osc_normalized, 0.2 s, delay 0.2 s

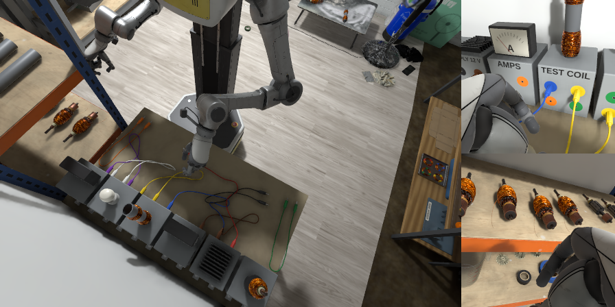R 327 -329 847, 12 17 -98, 82 -57 0, 13, tips 16 30 122, 18 72 124, 7 47 80, -11 44 71. L 532 247 920, 31 -40 -86, -80 -60 -1, 13, tips 16 -30 122, 18 -72 123, 7 -47 80, -11 -43 71. Base. Camera 739 484 1720, -38 -13 -92, -49 87 8

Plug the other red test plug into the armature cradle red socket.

[0.000, 0.000, 0.000, 0.000, 0.000, 0.000, 0.74, 0.000, 0.000, 0.000, 0.000, 0.000, 0.000, 0.000, 0.000, 0.000, 0.000, 0.000, 0.000, -0.108, 0.032, -0.084, -0.009, -0.005, -0.340, 0.74, 0.000, 0.000, 0.000, 0.000, 0.000, 0.000, 0.000, 0.000, 0.000, 0.000, 0.000, 0.000, 0.000, 0.000, 0.000]
